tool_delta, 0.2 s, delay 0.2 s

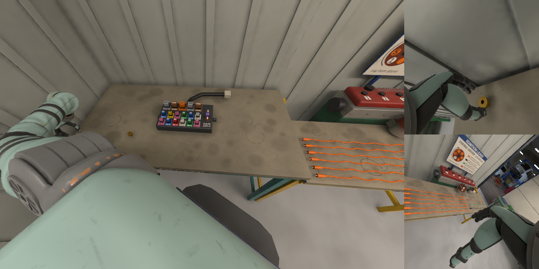R 588 200 -57, 0 100 0, 87 0 50, 81, tips 13 -10 103, 18 89 104, 3 90 105. L -660 546 387, 0 100 0, 90 0 43, 44, tips 13 -11 104, 18 -68 105, 3 -68 105. Base. Camera 599, -1 83 56, 100 2 0

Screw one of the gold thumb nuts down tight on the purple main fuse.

R500500500500500500500 L499501525500500500488t500494500i500506500m500506500 B500500500
